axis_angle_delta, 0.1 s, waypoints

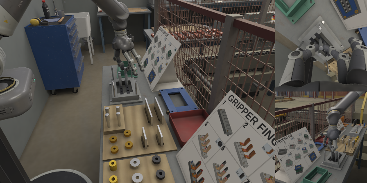R 604 183 995, 3 -5 -100, 54 -84 5, 10, tips 0 -18 175, 30 95 176, 0 15 178, -30 94 176. Base. Camera 340 -745 1427, 29 80 -53, 93 -36 -4

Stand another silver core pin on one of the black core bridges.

position: 0.1 0.1 -0.3; gripper: 0.0; thumb: 0.0 1.1 -0.4; index: 0.0 0.0 0.0; middle: 0.0 -1.9 -0.8; ring: 0.0 0.0 0.0
base: 0.0 0.0 0.0
